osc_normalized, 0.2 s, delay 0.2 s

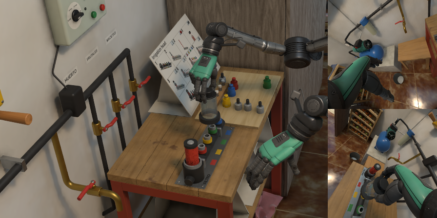R 568 -209 1013, 2 0 -100, 56 83 1, 50, tips 14 13 124, 24 79 125, 6 78 125, -10 42 56, -22 42 51. L 428 305 1075, 0 1 -100, -99 -17 0, 96, tips 15 12 123, 21 -106 124, 4 -106 125, -13 -107 122, -28 -104 102. Base. Camera 594 1346 1970, 7 -84 -54, -99 -1 -11

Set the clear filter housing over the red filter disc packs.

[0.142, 0.253, 0.049, -0.012, -0.011, 0.254, 0.25, 0.000, 0.000, 0.000, 0.000, 0.000, 0.000, 0.000, 0.000, 0.000, 0.000, 0.000, 0.000, 0.000, 0.000, 0.000, 0.000, 0.000, 0.000, 0.000, 0.000, 0.000, -1.00, 0.000, 0.000, 0.000, 0.000, 0.000, 0.000, 0.000, 0.000, 0.000, 0.000, 0.000, 0.000, 0.000, 0.000, 0.000, 0.000, 0.000, 0.000]
